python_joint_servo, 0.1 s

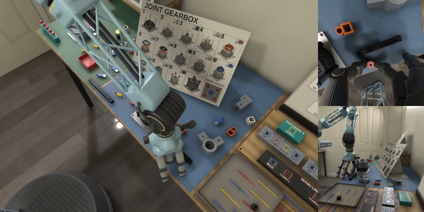R joints 2 57 -47 111 63 44 39, 540 -382 25, 0 0 -100, -60 -80 0, 17, tips 0 -23 175, 30 94 176, 0 18 178, -30 94 176. Torso joints 535. Camera 331 -525 746, 41 31 -86, 58 -82 -2
arm.servo_j([0.043, 0.991, -0.827, 1.932, 1.095, 0.760, 0.681])
arm.gripper.move(0.017)
arm.move_thumb(0.000, -0.023, 0.175)
arm.move_index(0.030, 0.094, 0.176)
arm.move_middle(0.000, 0.018, 0.178)
arm.move_ring(-0.030, 0.094, 0.176)
torso.move(0.535)

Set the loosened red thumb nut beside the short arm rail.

arm.gripper.move(0.016)
arm.move_thumb(0.000, -0.024, 0.175)
arm.move_middle(0.000, 0.019, 0.178)
